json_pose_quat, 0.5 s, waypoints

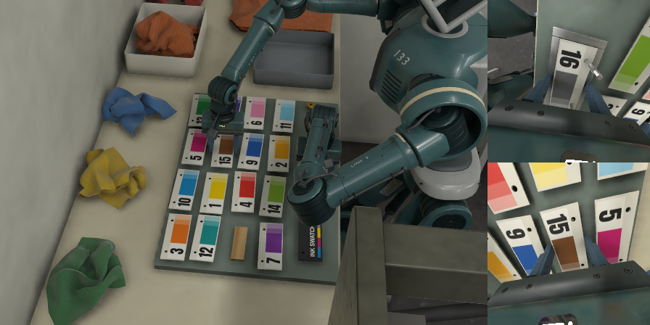R 523 -51 36, 0 -1 -100, 100 -3 0, 57. L 273 41 36, 1 0 -100, 100 -5 1, 65. Base. Camera 439 1241 1334, 1 -69 -72, -100 -4 2
{"right": {"position": [0.523, -0.051, 0.036], "rotation": [0.001, 0.717, 0.697, -0.003], "gripper": 0.057}, "left": {"position": [0.273, 0.041, 0.036], "rotation": [0.002, 0.726, 0.688, 0.005], "gripper": 0.065}, "base": [0.000, 0.000, 0.000]}

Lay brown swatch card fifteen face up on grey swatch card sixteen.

{"right": {"position": [0.522, -0.051, 0.049], "rotation": [0.002, 0.716, 0.698, -0.004], "gripper": 0.052}, "left": {"position": [0.276, 0.044, 0.088]}}
